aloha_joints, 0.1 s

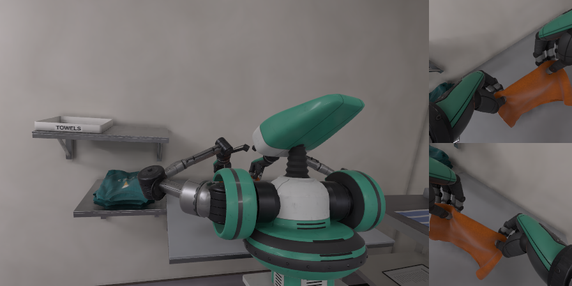R joints 95 44 -65 116 63 -85 68, 532 -61 972, -2 20 -98, 100 6 -1, 3, tips 16 41 122, 19 59 125, 4 58 125, -12 53 120, -28 56 109. L joints 94 47 -65 119 63 -83 67, 527 75 973, 0 -20 -98, -100 7 -2, 3, tips 17 -42 123, 21 -61 125, 3 -59 125, -12 -53 120, -27 -56 109. Torso joints 162. Base. Camera -509 410 1354, 95 -24 -19, -22 -97 9
[1.649, 0.828, -1.128, 2.072, 1.108, -1.454, 1.164, 0.03, 0.017, -0.042, 0.123, 0.021, -0.061, 0.125, 0.003, -0.059, 0.125, -0.012, -0.053, 0.120, -0.027, -0.056, 0.109, 1.655, 0.766, -1.135, 2.026, 1.101, -1.485, 1.187, 0.03, 0.016, 0.041, 0.122, 0.019, 0.059, 0.125, 0.004, 0.058, 0.125, -0.012, 0.053, 0.120, -0.028, 0.056, 0.109, 0.162, 0.000, 0.000, 0.000]

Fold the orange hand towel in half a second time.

[1.637, 0.805, -1.135, 2.011, 1.108, -1.432, 1.132, 0.00, 0.020, -0.069, 0.108, 0.020, -0.042, 0.118, 0.004, -0.050, 0.121, -0.012, -0.053, 0.120, -0.027, -0.056, 0.109, 1.649, 0.740, -1.146, 1.962, 1.100, -1.471, 1.150, 0.00, 0.019, 0.067, 0.109, 0.020, 0.042, 0.118, 0.004, 0.051, 0.121, -0.012, 0.052, 0.120, -0.028, 0.055, 0.109, 0.162, 0.000, 0.000, 0.000]
